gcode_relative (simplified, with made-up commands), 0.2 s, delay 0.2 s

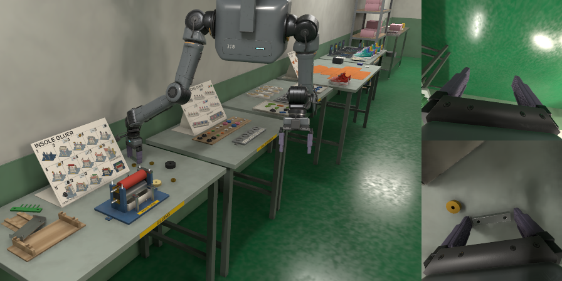R 99 -588 14, 0 0 -100, -55 -84 0, 94. L 417 279 328, 34 8 -94, 2 100 9, 94. Base. Camera 1787 349 908, -89 -26 -38, -29 96 2

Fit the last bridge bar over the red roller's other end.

T1 G91 G1 X0.0 Y0.0 Z0.0 A0.0 B0.0 C0.0 S65.6
